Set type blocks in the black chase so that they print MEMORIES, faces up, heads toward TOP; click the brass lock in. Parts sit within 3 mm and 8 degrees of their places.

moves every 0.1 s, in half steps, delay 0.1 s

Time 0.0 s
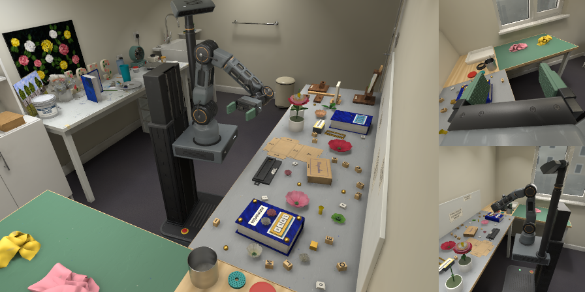C532 R510636527432507427427497568094e480585593

hold
R500494500
R500482500e500482500
R500466500e502464499
R500452500e498454501
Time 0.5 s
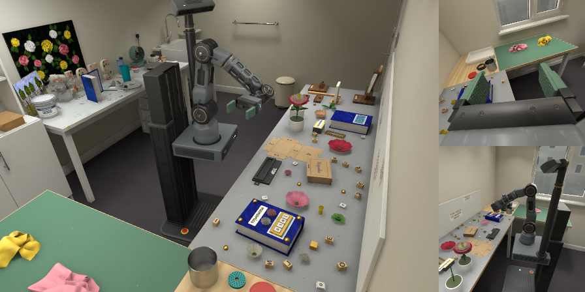C532 R510633527432507427427498568094e479584594

R500448500e496456502
R500450500e496458502
R500458500e500458500
R500460500e502458499
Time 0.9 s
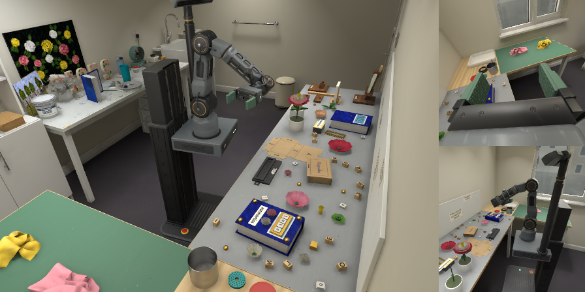C532 R510622527432507427427497568094e479575594

R500466500e505458497
R500480500e507468496
hold
hold
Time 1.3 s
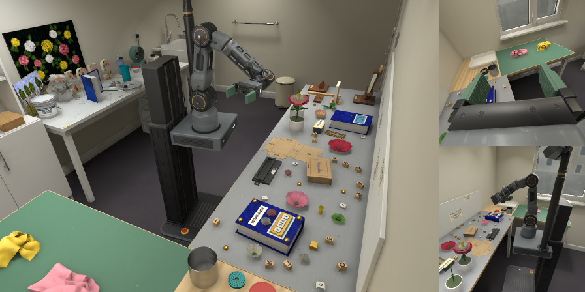C532 R509617527432507427427497568094e480566594

hold
hold
hold
B499500496
B495500486
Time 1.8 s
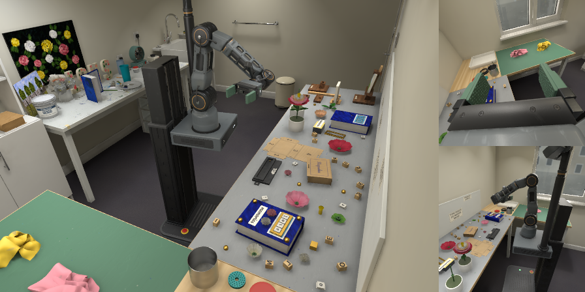C532 R509617527432507427427497568094e480566593

B490500471
R497500499 B485501456
B481501444
R499500498 B478501435
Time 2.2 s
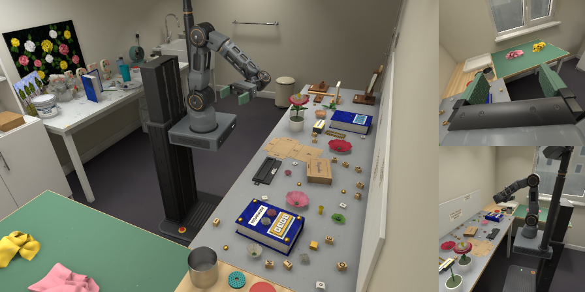C532 R500617525426507433432497574094e475566593

B475502429
B474502426
R498500501 B474502426
B475502429
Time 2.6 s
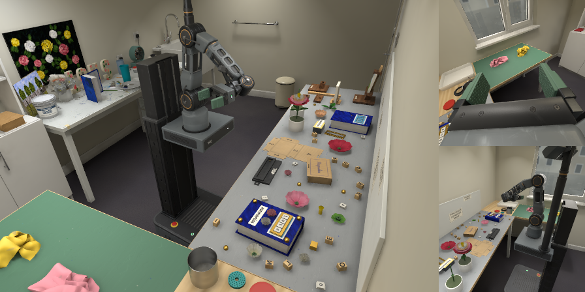C532 R474617522414507449449497586094e464566594

B477502434
B480501442
B483501453
B488501465
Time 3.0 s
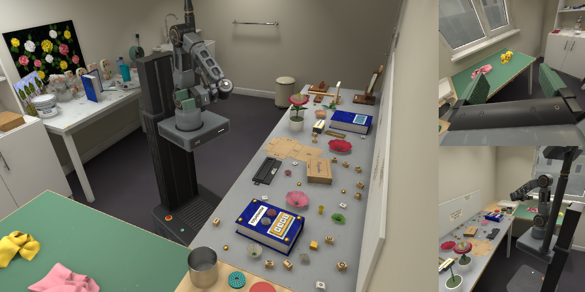C532 R448617525406507467467497594094e453566597

B493501479
R504500498 B498500491
B503500492
B509500482
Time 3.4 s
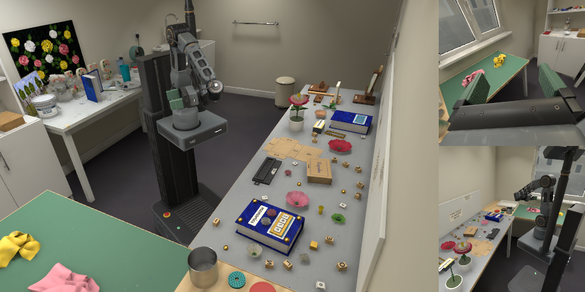C532 R440617527404507474474497597094e449566599

B514500468
B519500456
B524499446
R499500498 B528499437
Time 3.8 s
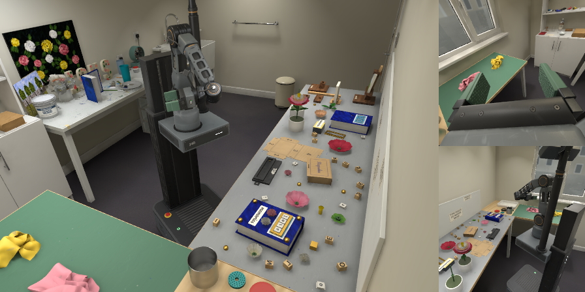C532 R436617523402507482481497598094e451566594

B531498430
R498500501 B533498424
B535497420
B537497418
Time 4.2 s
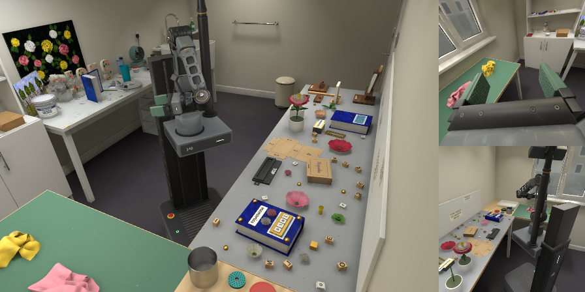C532 R424617514400507501501497600094e453566580

R499500498 B537497419
B536497421
B534497424
B533497430
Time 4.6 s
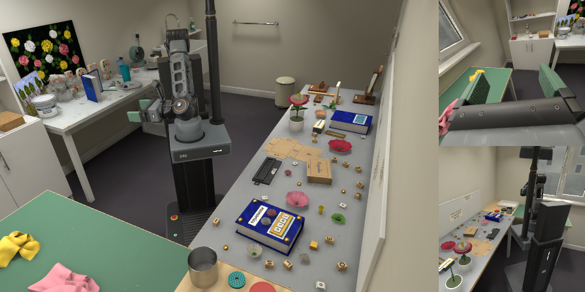C532 R408617506403507525525497597094e452566564

B530498438
B526498447
B521499456
B516499465
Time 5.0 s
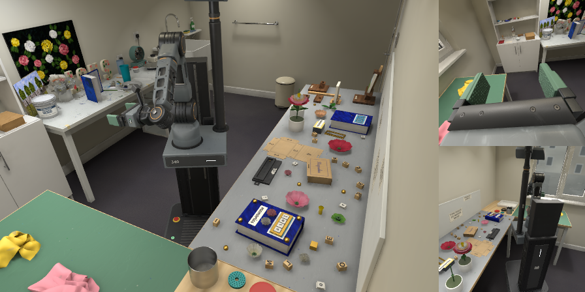C532 R394617502410507543543497590094e448566551

B511499476
B505499487
R503500501 B502499499
B501499509
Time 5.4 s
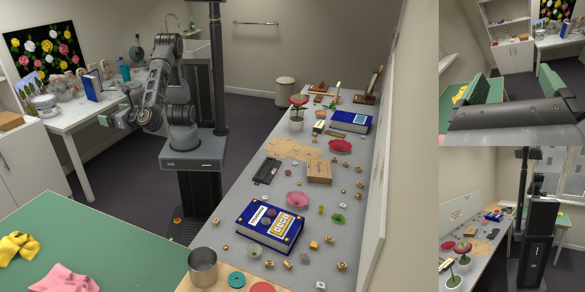C532 R388617502414507550550497587094e445566546

B502499518
R499500498 B504499527
B505499534
R501500497 B506500542
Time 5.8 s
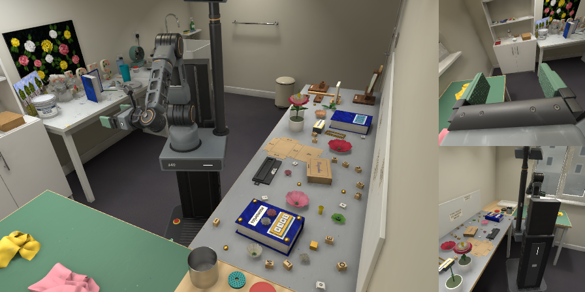C532 R391617498411507546546497589094e446566545

B507500550
B509500557
B510500562
B510500569
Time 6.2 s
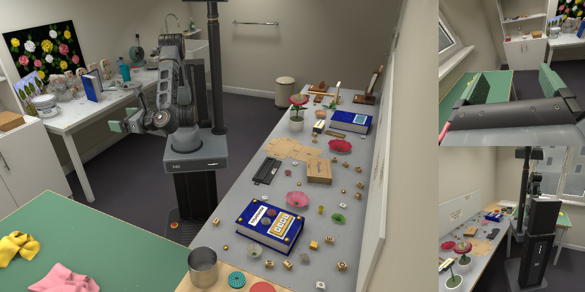C532 R401617488406507533533497594094e450566542

B511500575
B512500579
R502500499 B513500582
B513500585
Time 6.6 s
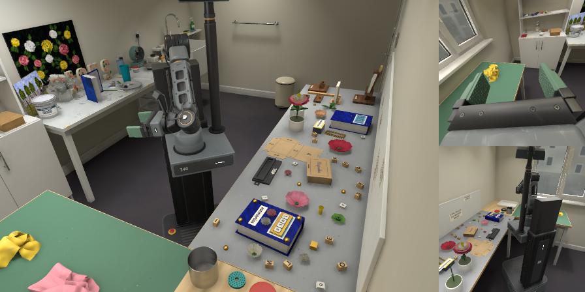C532 R419617475401507513513497599094e455566538

B513501587
B513501589
B513501588
B513501587
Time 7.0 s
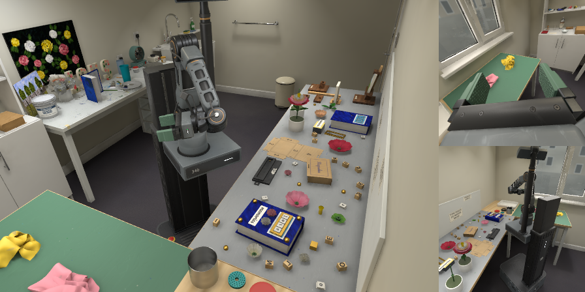C532 R444617465401507488488497599094e463566535

B513501586
B513501583
B512501578
B511501574
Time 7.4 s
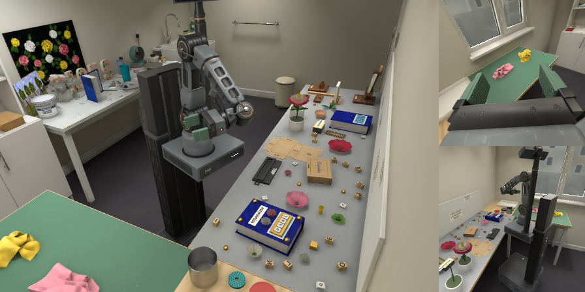C532 R469617462407507465464497593094e471566534

B510501569
B510500562
B509500556
B507500548
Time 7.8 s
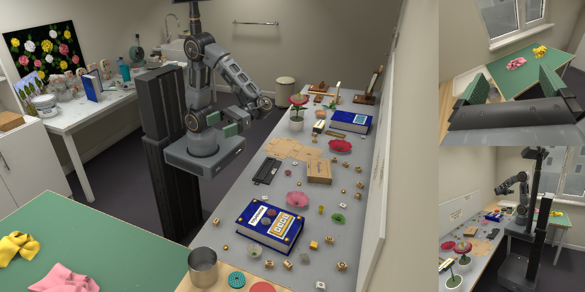C532 R490617464416507447446497584094e478566535

B506500541
R497498499 B505500532
B504500524
B503500515
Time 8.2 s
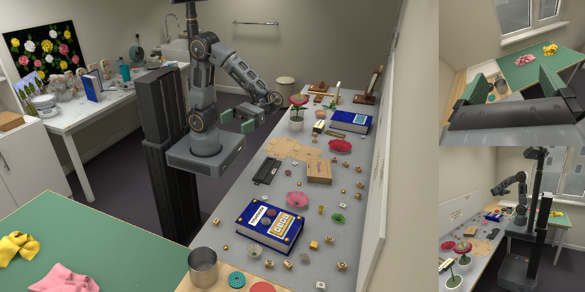C532 R503617467423507436436497577094e482566536

R497500499 B502500507
hold
hold
R500500500
